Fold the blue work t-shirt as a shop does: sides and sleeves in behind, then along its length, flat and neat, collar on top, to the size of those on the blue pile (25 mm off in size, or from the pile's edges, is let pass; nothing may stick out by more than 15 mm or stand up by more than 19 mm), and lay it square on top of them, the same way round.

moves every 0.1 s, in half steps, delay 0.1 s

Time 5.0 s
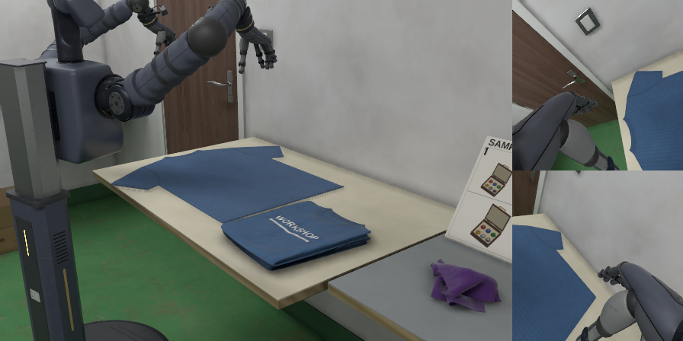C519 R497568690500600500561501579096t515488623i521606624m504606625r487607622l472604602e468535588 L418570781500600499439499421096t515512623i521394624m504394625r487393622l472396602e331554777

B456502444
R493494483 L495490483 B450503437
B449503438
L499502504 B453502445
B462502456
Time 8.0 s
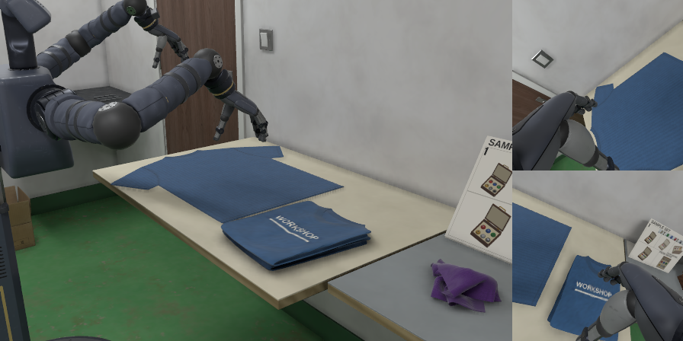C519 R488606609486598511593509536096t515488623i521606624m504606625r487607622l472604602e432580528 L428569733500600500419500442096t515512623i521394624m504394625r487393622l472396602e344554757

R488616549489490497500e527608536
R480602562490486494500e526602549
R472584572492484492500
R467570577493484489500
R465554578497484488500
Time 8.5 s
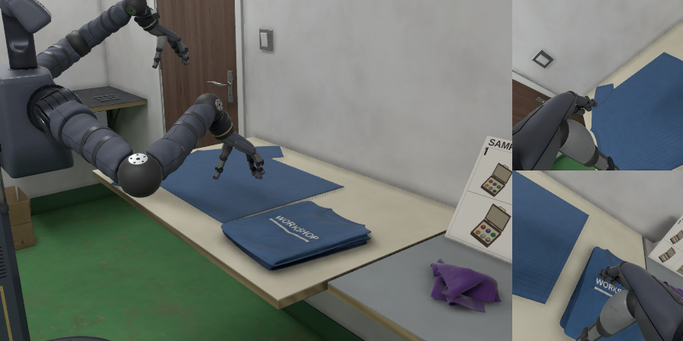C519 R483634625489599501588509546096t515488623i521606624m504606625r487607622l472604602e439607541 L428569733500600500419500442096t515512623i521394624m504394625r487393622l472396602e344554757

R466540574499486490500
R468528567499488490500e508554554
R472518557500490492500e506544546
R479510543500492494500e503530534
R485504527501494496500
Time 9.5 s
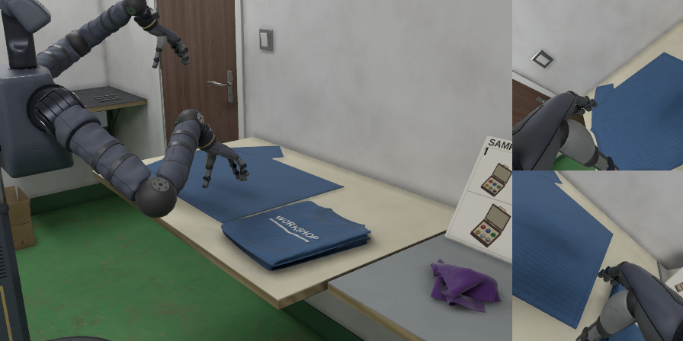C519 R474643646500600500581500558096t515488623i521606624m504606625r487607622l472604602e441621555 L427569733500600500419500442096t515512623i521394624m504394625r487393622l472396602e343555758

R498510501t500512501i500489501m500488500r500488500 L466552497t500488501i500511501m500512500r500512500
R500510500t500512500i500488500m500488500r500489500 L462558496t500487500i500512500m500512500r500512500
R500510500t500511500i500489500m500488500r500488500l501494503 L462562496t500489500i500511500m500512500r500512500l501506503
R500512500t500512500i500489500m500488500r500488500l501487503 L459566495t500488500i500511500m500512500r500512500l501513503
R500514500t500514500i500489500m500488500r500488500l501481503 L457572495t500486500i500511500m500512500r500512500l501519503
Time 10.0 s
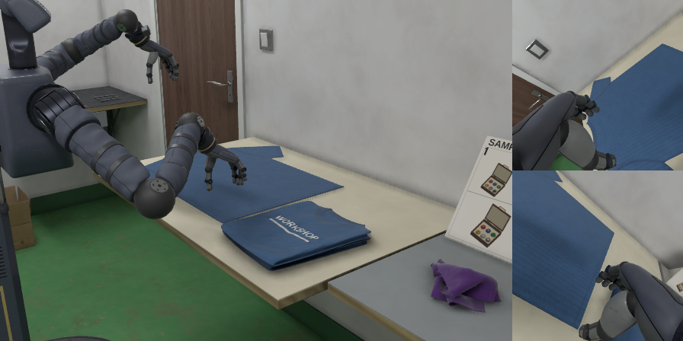C519 R473646646500600500581500558068t515505624i521588626m504588625r488589622l472594607e440622555 L418585732500600500419500442068t515495624i521412626m504412625r488411622l472406607e333564763

R500514500t500512500i500489500m500488500r500488500 L455576496t500488500i500511500m500512500r500512500l500515501e454534515
R500516500t500501500i500497500m500497500r500494500l500496500 L455578494t500501500i500501500m500501500r500505500l500504500e452532513
R500516500t500506499i500496499m500498499r500495500l500498500 L457580493t500494499i500504499m500502499r500505500l500502500e455534510
R501516502t500501500i500496500m500497500r500497500 L457580493t500499500i500504500m500504500r500503500
R501516502t500504500m500495500 L457582493t500496500i500505500m500505500
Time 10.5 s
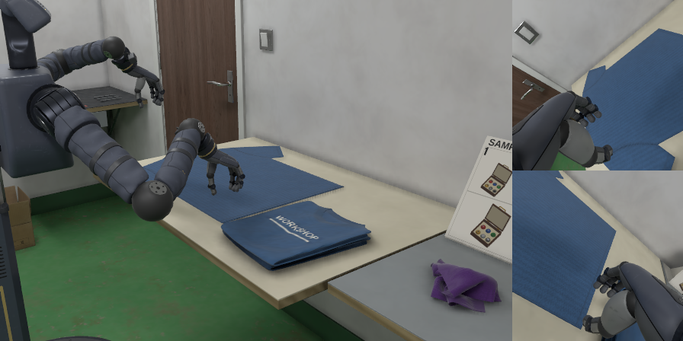C519 R474651646500600500581500558046t515517624i521577625m504578625r488576622l473577610e439623554 L405607731500600500419500442047t515484624i521422625m504421625r488424622l473423609e321574766

R500516500t500504500i500498500m500499500 L459582495t500498500i500503500m500504500
R500516500t501517497i500492498m500496499 L459580495t500489498i500505499
R500516500t500503500i500498500m500499500 L461578494t500498500i500501500m500501500
R500516500t500507499i500495500m500496500 L463576494t500494500i500504500m500502500
R500516500t499492502i500504501m500501501 L467574492t500504501i500498500m500500501e466526499
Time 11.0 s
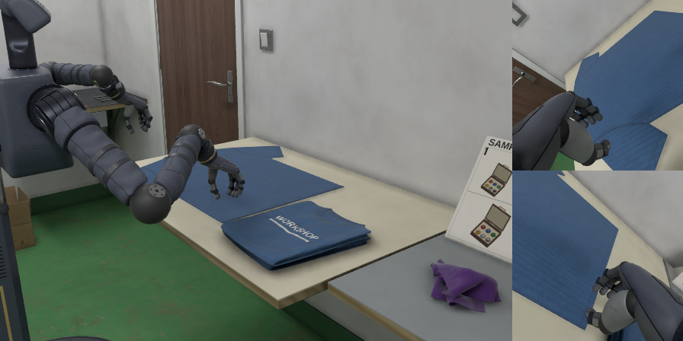C519 R474655646500600500581500558029t515527623i521570625m504573625r488574622l473576610e437625554 L394629729500600500419500442034t515476624i521428625m504427625r488426622l473424609e310585766

R500516500t500494501 L469572494i500499500e474524495
R500516500 L471568493m500499500e476528494
R500514500 L474564495e476522496
R500514500 L476560494
R501512502 L480556495
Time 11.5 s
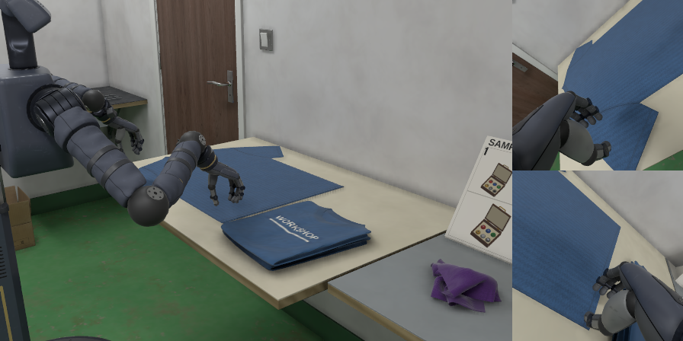C519 R474659646500600500581500558038t515521625i521573625m504573626r488574622l473576610e436626554 L386648727500600500419500442038t515479624i521427625m504427625r488426622l473424609e303591765

R501512502 L482550495
R500512500 L484546496
R500510500 L487540497
R500506500 L489532497
R500504500 L493518498
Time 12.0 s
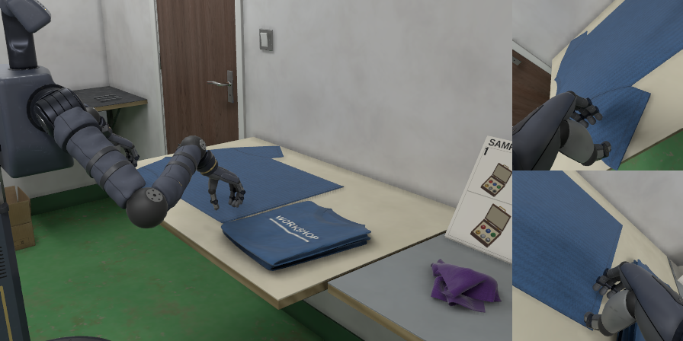C519 R474663646500600500581500558038t515520625i521573625m504574626r488574622l473576610e435627554 L381661726500600500419500442038t515479624i521427625m504426625r488426622l473424609e300596763

hold
L500500500
hold
L500500500
R500506500 L500506500
R501512502 L500514500
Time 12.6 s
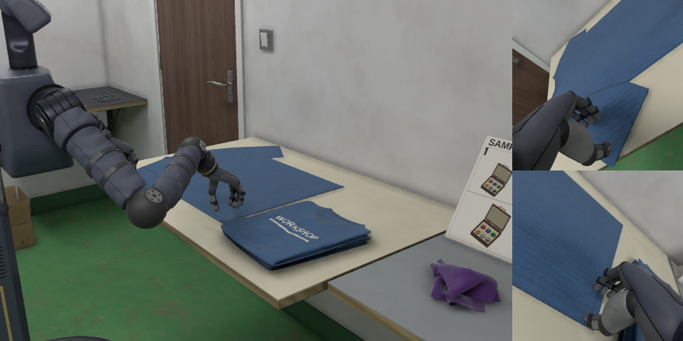C519 R474663646500600500581500558038t515520625i521573625m504574626r488574622l473576610e435627554 L381663726500600500419500442038t515479624i521427625m504426625r488426622l473424609e300597763

R502518501 L502518499
R502520499 L502520501
R502520499 L502520501
R501516502 L500516500
L500508500
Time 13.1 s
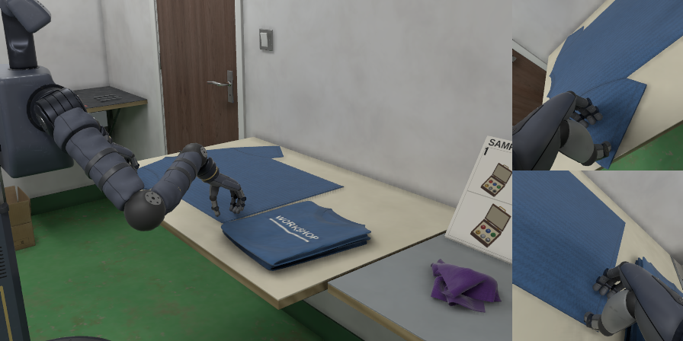C519 R474668647500600500581500558038t515520625i521573625m504574626r488574622l473576610e434629554 L381668726500600500419500442038t515479624i521427625m504426625r488426622l473424609e301599763

R500502500
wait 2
L500502500
R500502500 L500504500
R500504500 L500506500
R500504500 L500506500
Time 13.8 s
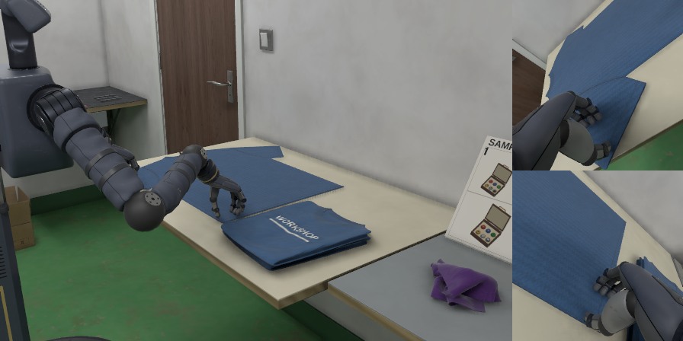C519 R474669647500600500581500558038t515520625i521573625m504574626r488574622l473576610e434629554 L381670726500600500419500442038t515479624i521427625m504426625r488426622l473424609e301600763

R500502500 L500506500
R500502500 L500506500
R500504500
hold
Li500499500
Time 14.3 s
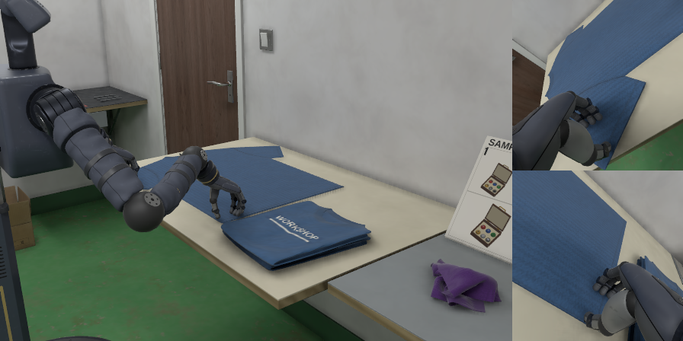C519 R474670647500600500581500558038t515520625i521573625m504574625r488574622l473576610e433629554 L381670726500600500419500442038t515480624i521427625m504427625r488426622l473424609e301600763

R500502500
hold
Li500499501
hold
R501504502502502499500t500506500i500495500m500495500r500495500l500497500 L500504500502500499500t500495500i500504500m500504500r500505500l500504500
R502506501503502497500 L501504502503500497500i500505500
R502506501501500496500i500495500m500495500r500495500l500497500 L503506503i500506500m500505500r500505500
R505506503t500505500i500495500m500495500r500495500l500496500 L503506503501500498500t500496500i500505500m500505500r500505500l500504500
R505506505500500500500t500505500i500495500m500495500r500495500l500496500 L505506505t500496500i500506500r500505500l500504500
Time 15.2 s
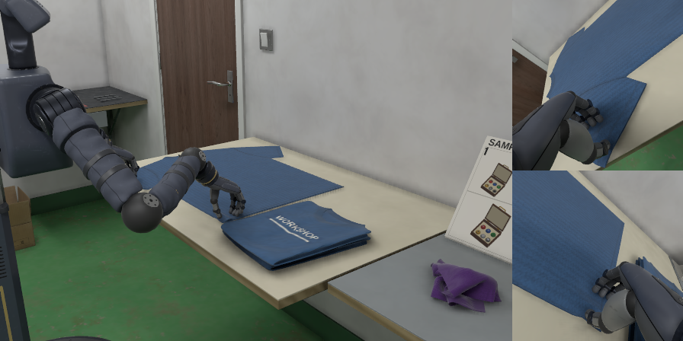C519 R475670647503600501581497558027t515526625i521568625m504568625r488568622l473573610e433630554 L382670726502600502419503442029t514476624i521433626m504432625r488432622l473428610e301600763

R505508505t500505500i500495500m500495500r500495500l500496500 L505506505i500506500m500505500r500505500l500505500
R505508503t500505500i500495500m500494500r500495500l500495500 L505506505t501496500i500506500m500505500r500505500l500505500
R505508503t500505500i500495500m500494500r500495500l500495500 L505506505t501495500i500506500r500505500l500505500
R505508503t500505500i500494500m500494500r500495500l500494500 Li500507499m500505500r500505500l500506500
R505508505t500505500i500494500m500494500r500494500l500494500 L505506505t501495500i500507499m500505500r500505500l500506500
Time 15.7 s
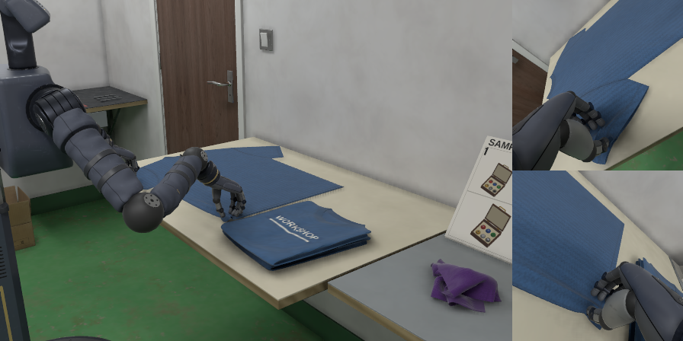C519 R476670648502600502582497558013t515532625i521560626m504560626r488560622l472565610e433630555 L383670727502600502419503442017t515471624i521441626m504438625r488440622l472436610e302600763

R507508504t500505500i500494500m500494500r500494500l500494500 L505506505t500495500i500507499m500505500r500505500l500506500
Rt500505500i500494500m500494500r500494500l500494500 L505506505t500495500i500505500m500505500r500505500l500506500
R505508503t500506500i500494500m500494500r500494500l500494500 L505506505t500495500i500505500m500505500r500506500l500506500
R505508503t500507499i500493499m500493499r500494500l500494500 L505506505t500495500i500505500m500505500r500506500l500506500
R505508503t500503499i500492498m500493499r500494500l500494500 L505506503t501495500i500505499m500505500r500506500l500506500
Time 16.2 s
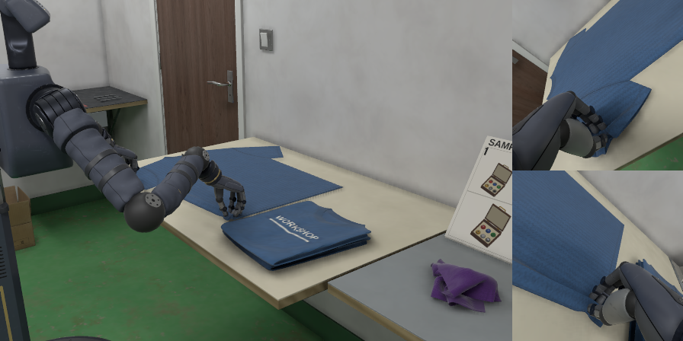C519 R477670649503600502581497558003t515535626i521553626m504553626r487551622l472556610e434631556 L384670728503600502419503442003t514465624i521449626m504446625r488448622l472445610e302600763

Rt501510497i500494498m500497498l500493499 Lt501495500i500504499m500505500r500505500l500506499
Rt502522493i499490496m500495497 L502504501t501494500m500505500
Rt504533486i498485493m501493495 Lt501497499i500501499m500501499
Rt504535484i498483492m501491495 Lt502485495i499508497m500504498
Lt503474489i498515493m500507496
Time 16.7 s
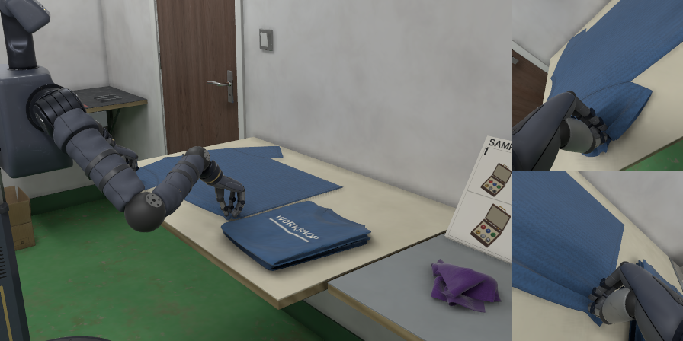C519 R478670649503600502581497558000t515537625i521551626m504552626r488547622l472549609e434631557 L385670728503600502419503442000t515463625i521449626m504450625r488453622l472451609e302600763

Ri498483492 Lt504467485i497519491m501509495
hold
Lm501508496
hold
hold
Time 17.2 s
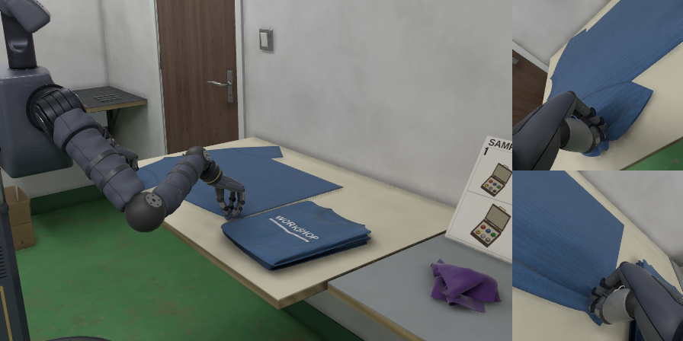C519 R478670649503600502581497558000t515537625i522551626m504552626r488547622l472549609e434631557 L385670729503600502419503442000t515460624i523450626m504450625r488453622l472451609e302600763

R500502500 L502492499499500502500
R502498499499500502500 L502476501
R502492501 L505464503
R502486501 L507458504
R503482503 L510452508498500501500
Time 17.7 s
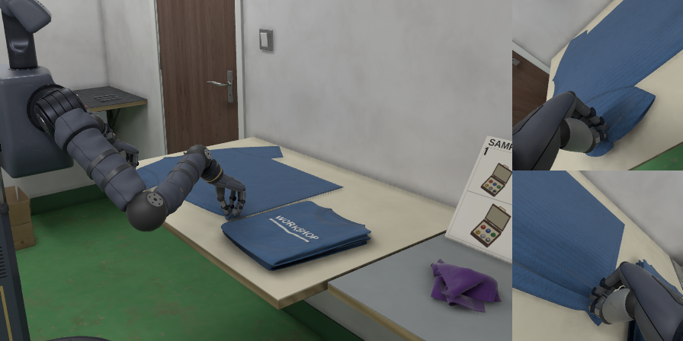C519 R478668649501600501582498558000t515537625i522551626m504552626r488547622l472549609e435630557 L386663729502600501419502442000t515460624i523450626m503451625r488453622l472451609e302598763

R505482503 L513450511
R507482504499500502500 L521450515
R508482506 L525452516501500502500
R510482508 L528454519
R510486506 L529458521e516476506
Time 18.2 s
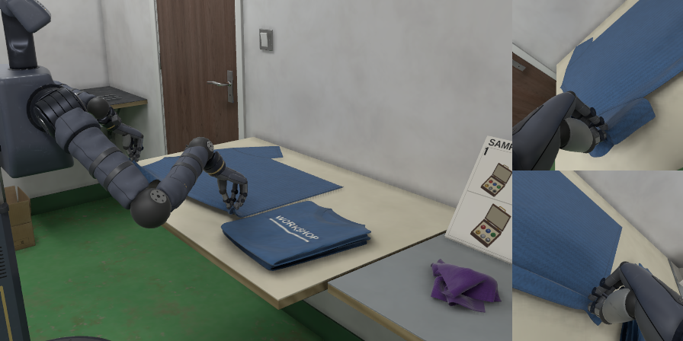C519 R480663651501600500582499558000t515537625i522551626m504552626r488547622l472549609e437629559 L391649733500600501419501442000t515460624i523450626m503451625r488453622l472451609e304592765

R510486508 L531462521498500501500
R508488508 L531468521
R508492506499500502500 L528474519
R507494504 L524480518
R505496503 L513490511
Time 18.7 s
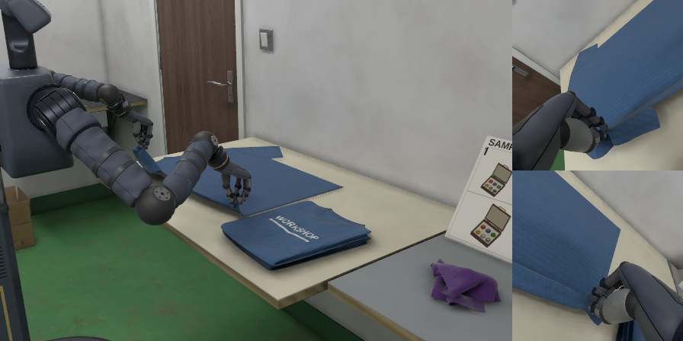C519 R482660652499600500582501558000t515537625i522551626m504552626r488547622l472549609e439629562 L399641739500600500419500442000t515460624i523450626m503451625r488453622l472451609e309588766

hold
hold
hold
hold
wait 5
R503494503499498502500 L510490508499500502500
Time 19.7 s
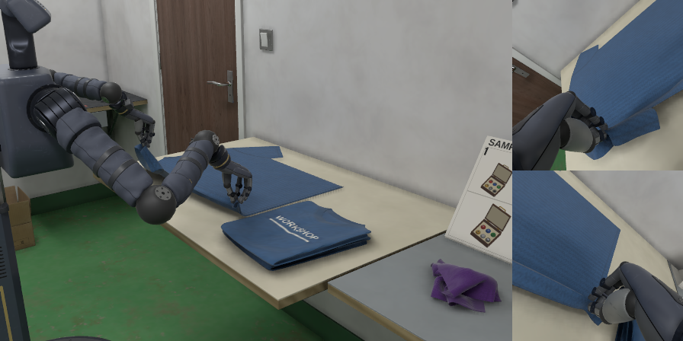C519 R483660652499600500582501558000t515537625i522551626m504552626r488547622l472549609e439629562 L400641739500600500419500442000t515460624i523450626m503451625r488453622l472451609e309588766

R508488506495498505500 L521480515497500505500
R510488508492500508500 L531478523497500505500
R513492511492500510500 L537482527497500505500
R516492512491500513500 L544482532497500505500
R518492512489500513500 L549484534495500505500
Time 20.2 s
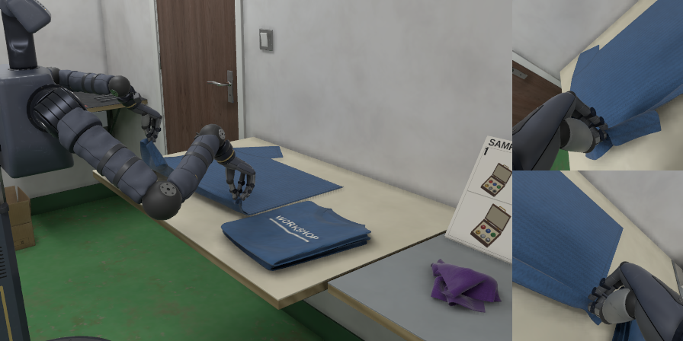C519 R485658654492600494581510558000t515537625i522551626m504552626r488547622l472549609e444627570 L407636745496600497419495442000t515460624i523450626m503451625r488453622l472451609e316586766

R518494512489500513500 L551488536496500507500e547490498
R518496514490500515500 L554492539496500507500e549486497
R520498513490500515500 L555496541495500505500
R521500515489500513500 L555502541495498505500
R519500516489500513500 L556506539495498505500
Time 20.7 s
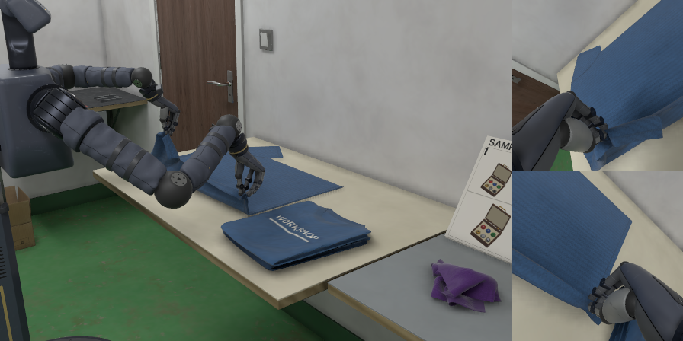C519 R490657658478596484578527556000t515537625i522551626m504552626r488547622l472549609e449624582 L421634755489599492419487442000t515460624i523450626m503451625r488453622l472451609e330584765

R518502514489500513500 L554512537496500507500
R520504511491500513500 L551516536496500507500
R518506512491500513500 L547520535497500505500
R516506512491500513500 L541522530497500503500
R513504511492500510500 L537520527497500503500
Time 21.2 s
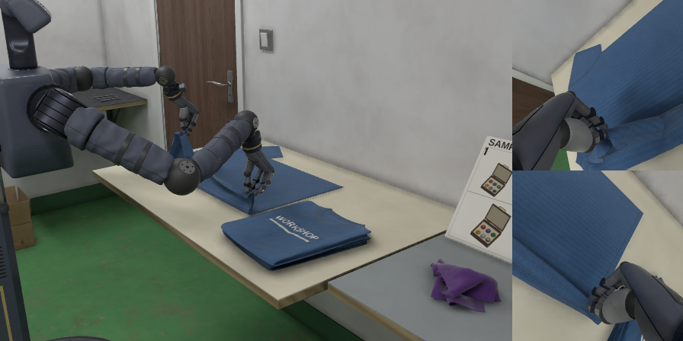C519 R494658661466591475574542553000t515537625i522551626m504552626r488547622l472549609e452620594 L435638765483598488421479443000t515460624i523450626m503451625r488453622l472451609e345586760

R510506508494500508500 L529520523499500504500
R508506506494500508500 L523518516499500504500
L513510509
Lt504471486
hold
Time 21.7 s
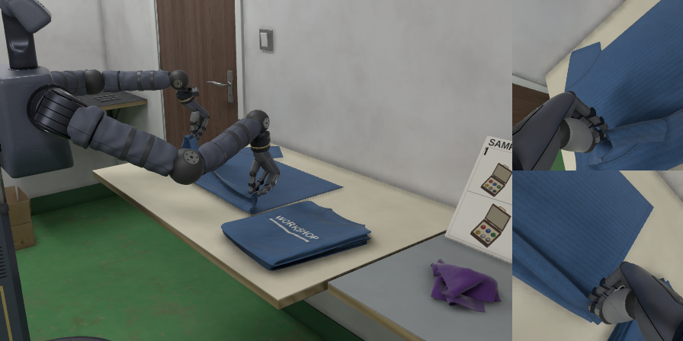C519 R496659663460587471570550551000t515537625i522551626m504552626r488547622l472549609e453617600 L442643770479597486421475444000t515459624i523450626m503451625r488453622l472451609e352588757

hold
hold
hold
hold
hold
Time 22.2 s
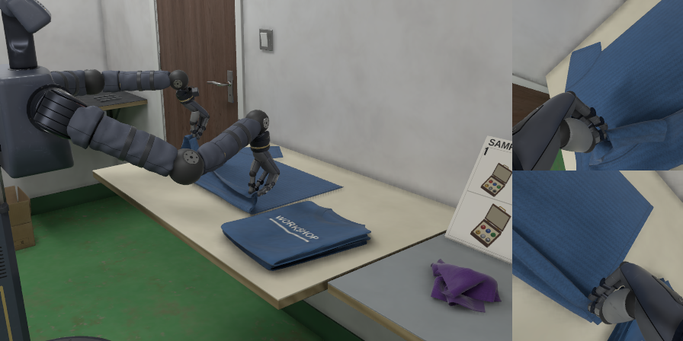C519 R496659663460587471570550551000t515537625i522551626m504552626r488547622l472549609e453617600 L442642770480597486421475444000t515459624i523450626m503451625r488453622l472451609e351588757

R502502501 L507508504501500498500
R508504506 L515518510503500495500
R513508509 L521524515503500495500e514504492
R513508509 L523528516505500495500
R512510507 L523530516506500492500
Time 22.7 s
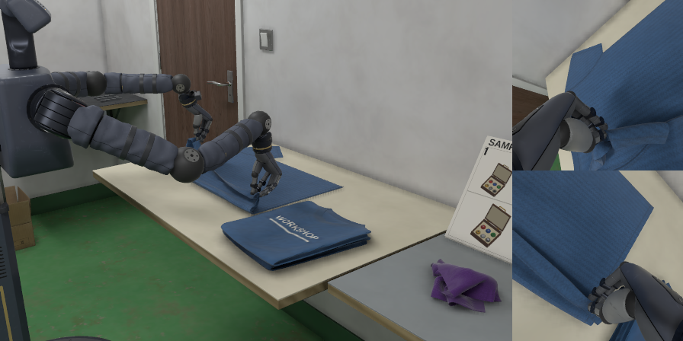C519 R499660664460587471570550551000t515537625i522551626m504552626r488547622l472549609e453616603 L446647773483598488420480443000t515460624i523450626m503451625r488453622l472451609e354589755

R512512507500500500500 L520534513506500492500
R513512509 L519538516506498492500
R511514509 L520540513506500490500
R510516508500500500500 L518540512506500490500
R507516504 L513538511506500492500
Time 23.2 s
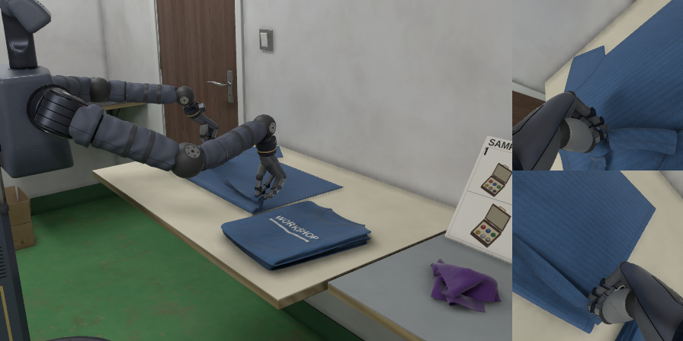C519 R502664666459587471570550551000t515537625i522551626m504552626r488547622l472549609e453615607 L452658777491599494419489442000t515460624i523450626m503451625r488453622l472451609e357596752

R505514505 L510536508504500493500
R505514505 L510532506504500493500
R505512503 L508530506505500495500
R505510503 L505524505505500495500
L502514501
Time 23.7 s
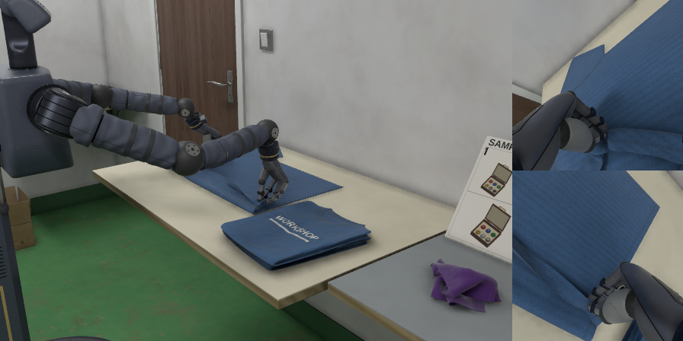C519 R503668667459587471570550551000t515537625i522551626m504552626r488547622l472549609e452615610 L455667779497600498419496442000t515460624i523450626m503451625r488453622l472451609e359601750

hold
hold
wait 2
R500500500501500498500t503528487i498487494m501494496r500503500l500503501 L501500502t503476489i496514494m501504497r500497500l500497501
R502500501505500495500t501509496i499505501m500505499r499513501l498512502 L503500503501500498500t501494496i498499499m501492500r499487501l498488502
R505500503506502492500t500489499i499516500m500515499r499521500l499520501 L505500503t501514500i500482500m501484501r499477500l499481501
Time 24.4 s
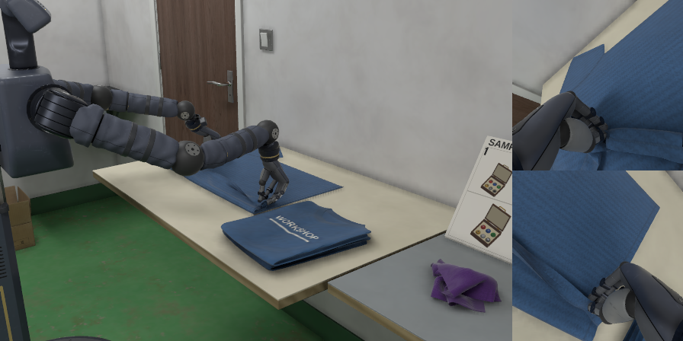C519 R504668668461587472571549551000t515538625i521551626m504553626r488548622l472550609e452616609 L455667779498600498419497442000t513459624i520449626m503450625r488452622l472450609e359601750

R505498503506502492500t500482500i500519500m500520500r500522500l500520500 L505500503503500497500t502521501i502479500m501481501r500477500l500480500
R505498505506500490500t500477501i500518499m500517500 L507498504503500497500t502524501i501479499m500485500
R505500505508500490500t500488500i500511499m500509500r501508499l501508499 L505500505503500497500t500513500i500489499m500489499r501493499l501492499
R505500505509500489500t500496500m500502500l501505499 L505500505503500495500t500504500i500497500l501495499
R507500502509500489500 L505500505503500495500t500499500m500497500
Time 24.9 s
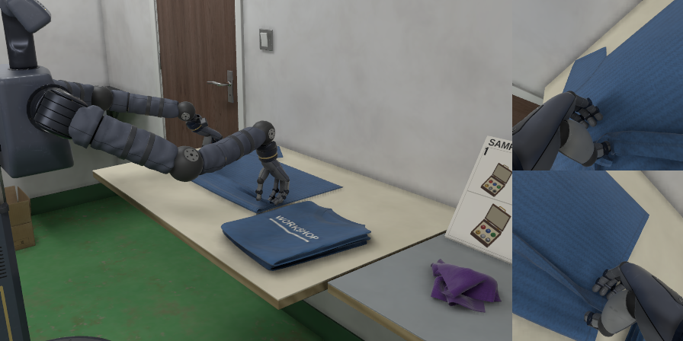C519 R505668669469592478575539554038t515520624i521572625m504573625r487572622l472573610e452619604 L457667780501600501419501442039t515481624i521426625m504428625r487427622l472427609e359602750

R507500504507500488500i500502500r500501500 L508500506
R505498505507500488500 L507500504503500497500
R505498505508500490500 L505500505503500495500
R505498503508500492500i500499500 L505500505
R503498503506500492500 L505500503501498498500
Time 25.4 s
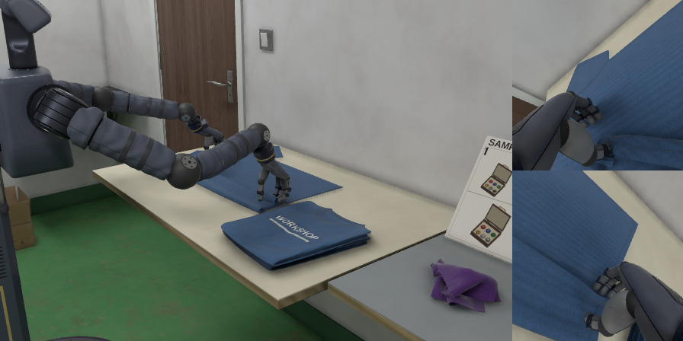C519 R508668671479597485579526556039t515520624i521574625m504573625r488574621l472576609e451622600 L459667782504600503419505442039t515480624i521426626m504426625r488426621l472425609e360602749

R503500503504500493500 L504500501503500497500
hold
L501500502500500500500
hold
hold
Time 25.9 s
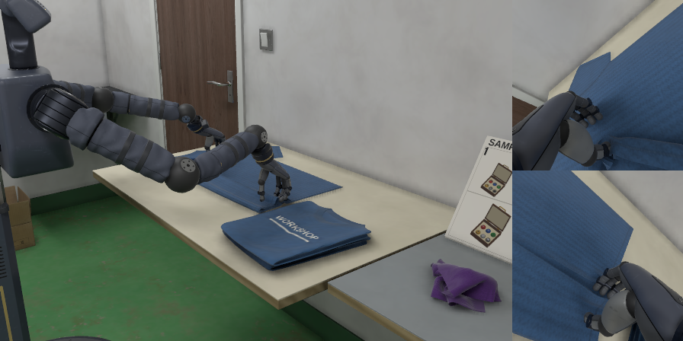C519 R508667671483598488580521557038t515520624i521573625m504573625r488574621l472576609e450622599 L459667782505600504419507442039t515480624i521426626m504426625r488426621l472425609e361602748

R502496499502500499500 L507498504501500498500
R505494503503500497500 L515496510
R507492504503500495500 L518494514503500497500
R507490504503500495500 L521492517503500495500
R507484504505500495500 L521490517503500495500
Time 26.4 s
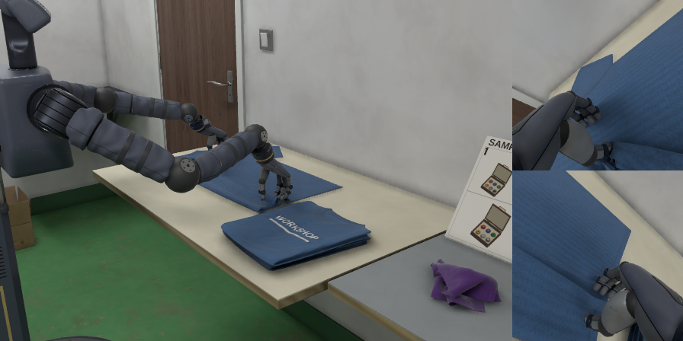C519 R510666672485598489580518557038t515520624i521573625m504573625r488574621l472576609e450622598 L463666785508600506419510442039t515480624i521426626m504426625r488426621l472425609e365602745

R507482504504500493500 L521486517505500495500
R507482504504500493500 L521482517505500495500
R506482507507500494500 L519480516505500495500
R508480506507500494500 L516478514504500493500
R507478504504500493500e506492492 L514478513504500493500
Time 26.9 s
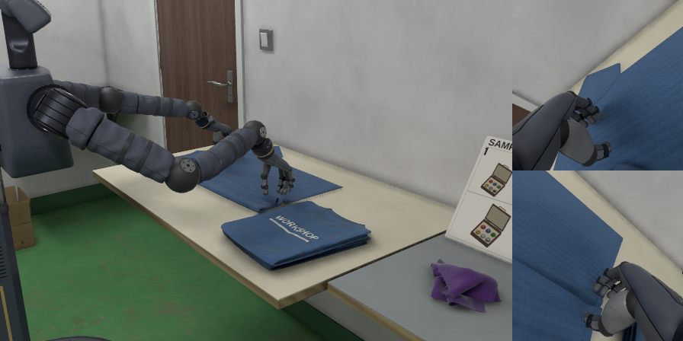C519 R512661673491599494581511558038t515520624i521573625m504573625r488574621l472576609e451622597 L469662789513599509420516443039t515480624i521426626m504426625r488426621l472425609e371601740

R508474506504500493500 L511476509505500495500
R507476504504500493500 L506474509505500495500
R505478505505500495500 L504474507505500495500
R505478505505500495500 L504474505503500495500
R505478503503500495500 L502476501501500496500
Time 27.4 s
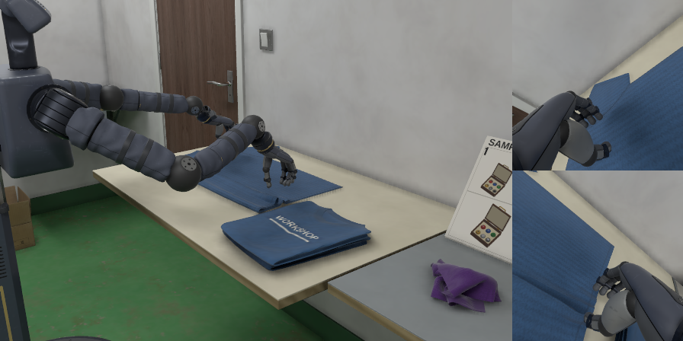C519 R514655675497600499581503558038t515520624i521573625m504573625r488574621l472576609e452620596 L471655792518597513421522443039t515480624i521426626m504426625r488426621l472425609e370599742

R504484501503500497500 L501482502501500498500e491486511
R502490501 L498490501502500499500
L500496500
hold
hold
